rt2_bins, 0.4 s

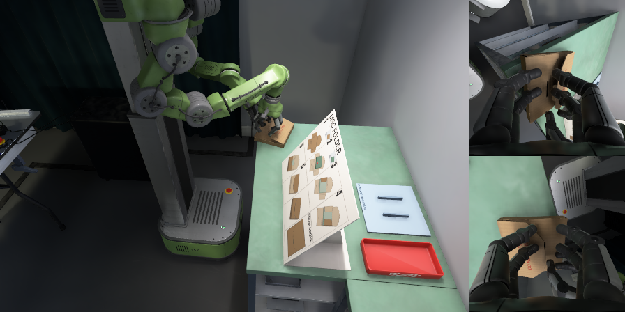R 353 -27 878, -11 4 -99, -95 28 12, 29, tips 18 -23 147, 18 23 147, -18 23 146, -18 -23 147. L 355 57 864, 65 -19 -74, 71 -21 67, 15, tips 18 15 147, 18 -16 147, -18 -16 147, -18 15 147. Base. Camera 370 -1000 1677, -11 70 -70, 99 12 -4

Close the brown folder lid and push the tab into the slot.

0 125 129 124 128 128 128 196 128 128 128 128 128 128 128 128 128 128 128 128 128 128 128 128 128 128 208 128 128 128 128 129 128 128 129 128 128 128 128 128 128 128
